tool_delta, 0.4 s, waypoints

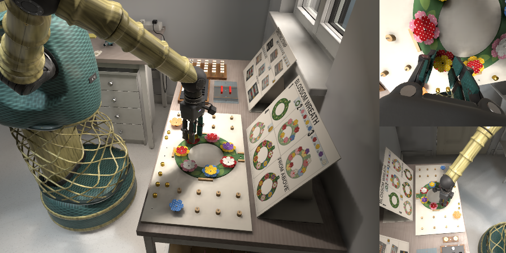R 14 639 779, 0 100 0, -60 0 -80, 39. Camera 694, 0 61 79, 100 0 0

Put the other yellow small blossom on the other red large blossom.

R501501509500500500499
